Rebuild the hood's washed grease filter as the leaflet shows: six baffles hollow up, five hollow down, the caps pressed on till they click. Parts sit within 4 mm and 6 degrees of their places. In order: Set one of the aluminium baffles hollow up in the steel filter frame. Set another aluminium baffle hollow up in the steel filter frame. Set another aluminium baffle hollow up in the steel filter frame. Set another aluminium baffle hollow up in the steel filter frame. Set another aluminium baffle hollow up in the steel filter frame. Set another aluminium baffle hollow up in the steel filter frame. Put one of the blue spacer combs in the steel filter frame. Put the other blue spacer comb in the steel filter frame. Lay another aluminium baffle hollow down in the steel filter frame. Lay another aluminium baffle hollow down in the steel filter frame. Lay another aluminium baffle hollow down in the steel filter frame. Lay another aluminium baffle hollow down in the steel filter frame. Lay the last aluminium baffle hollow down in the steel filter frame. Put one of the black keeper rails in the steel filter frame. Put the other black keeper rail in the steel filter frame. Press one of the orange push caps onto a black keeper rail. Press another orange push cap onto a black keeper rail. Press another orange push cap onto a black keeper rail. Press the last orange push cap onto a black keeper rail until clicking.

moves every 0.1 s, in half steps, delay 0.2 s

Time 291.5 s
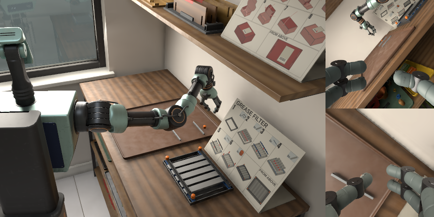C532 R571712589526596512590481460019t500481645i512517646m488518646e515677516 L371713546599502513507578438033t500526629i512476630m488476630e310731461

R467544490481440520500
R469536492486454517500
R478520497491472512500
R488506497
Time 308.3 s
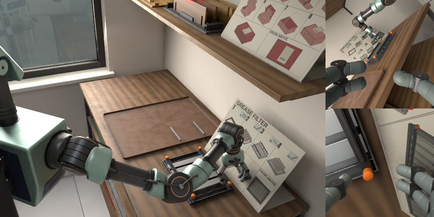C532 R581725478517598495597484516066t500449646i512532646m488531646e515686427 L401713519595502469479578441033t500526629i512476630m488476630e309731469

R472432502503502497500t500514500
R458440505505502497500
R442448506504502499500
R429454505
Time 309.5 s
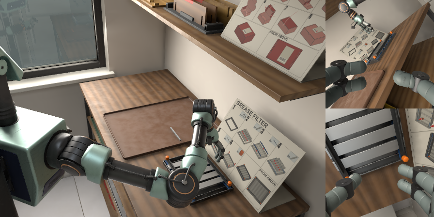C532 R552701480518598495597483516050t500466646i512533646m488533646e519670411 L401713519595501469479578441033t500526629i512476630m488476630e310731469

hold
hold
hold
hold
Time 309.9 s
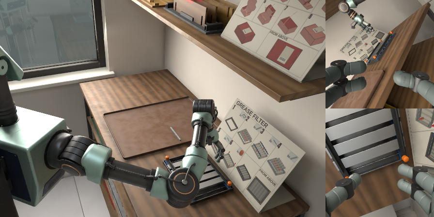C532 R553701480518598495597483516050t500466646i512533646m488533646e519670411 L401713519595501469479578441033t500526629i512476630m488476630e309731469

hold
hold
hold
hold
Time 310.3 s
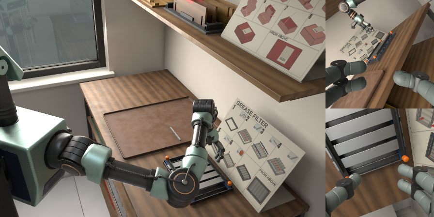C532 R553701480518598495597483516050t500466646i512533646m488533646e519670411 L401713519595501469479578441033t500526629i512476630m488476630e309731469

hold
hold
hold
hold
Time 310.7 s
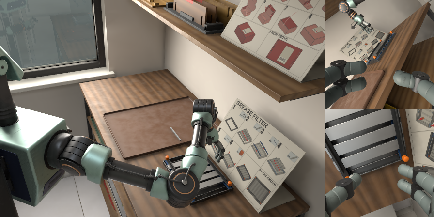C532 R553701480518598495597483516050t500466646i512533646m488533646e519670411 L401713519595501469479578441033t500526629i512476630m488476630e309731469

done
